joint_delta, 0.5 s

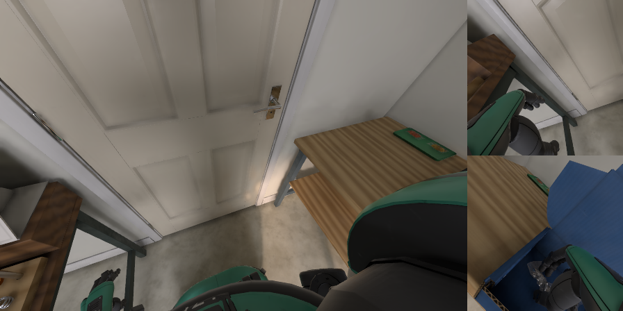R joints 9 -4 107 115 19 -73 -31, -5 -646 803, 3 -10 -100, 23 -97 10, 31, tips 15 23 125, 24 70 127, 7 69 126, -10 40 62, -21 40 57. L joints -45 22 -4 114 -37 -27 67, 254 293 646, 17 5 -98, -95 -26 -18, 77, tips 15 -13 124, 21 -106 124, 4 -106 126, -13 -107 121, -21 -38 54. Torso joints 276. Base. Head -20 42. Camera 117 -29 1330, 63 -25 -74, -34 -94 3

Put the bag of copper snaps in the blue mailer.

R548557515591452363496518t500491500i499509499m500509500r500500504l500500502 L499499500500499501500501t500499500i499500500m499500500r500500501l500500500
